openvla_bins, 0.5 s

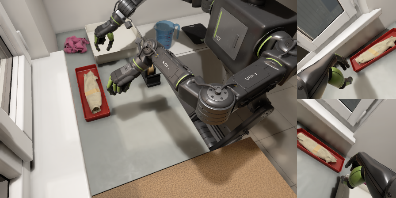R -221 -247 1000, -17 68 72, -92 14 -35, 16, tips 15 25 124, 15 69 125, 6 43 74, -10 40 66, -21 39 59. L -118 -35 823, -17 67 72, 92 -15 36, 28, tips 15 -25 124, 23 -69 125, 6 -68 125, -10 -41 66, -21 -39 60. Base. Camera 743, 1 -64 -77

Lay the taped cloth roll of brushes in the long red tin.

done
